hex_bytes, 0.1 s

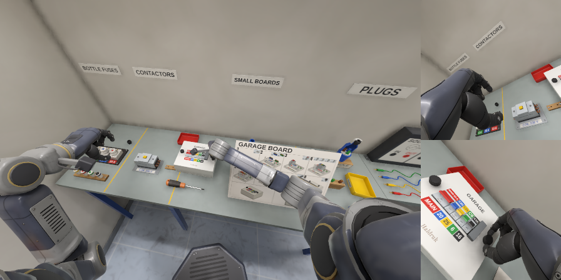R 11 629 454, 1 100 3, -9 -3 100, 9, tips 14 31 124, 16 67 125, 6 44 64, -10 41 56, -22 41 51. L -345 378 307, 0 92 39, 0 39 -92, 32, tips 15 -15 124, 15 -78 126, 7 -44 74, -10 -40 66, -22 -39 59. Base. Camera 724, 0 74 67, 100 0 0

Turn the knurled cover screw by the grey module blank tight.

8008008007F280C748EA4800800800800800800800800800800800800800800800800800800800800800ACB800800800800800800800800800800800800800800800800800800
